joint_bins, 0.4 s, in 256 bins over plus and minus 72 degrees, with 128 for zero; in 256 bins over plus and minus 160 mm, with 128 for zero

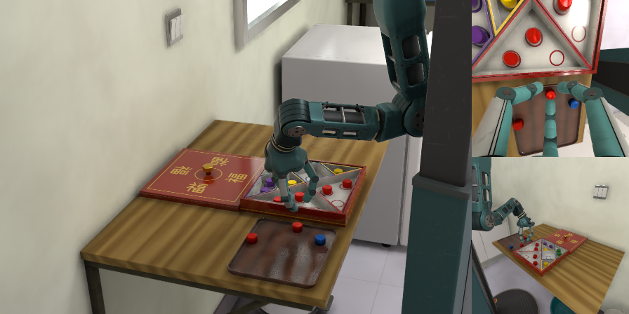R joints -47 -22 122 -34 -91 -128, 228 65 69, -15 -17 -97, -97 24 11, 29, tips 0 -23 153, 20 11 153, -20 12 152. Torso joints 804. Base. Camera -495 1176 820, 57 -70 -43, -79 -61 -4

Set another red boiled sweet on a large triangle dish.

112 127 119 127 136 133 51 128 128 128 128 128 128 128 128 128 128 128 128 128
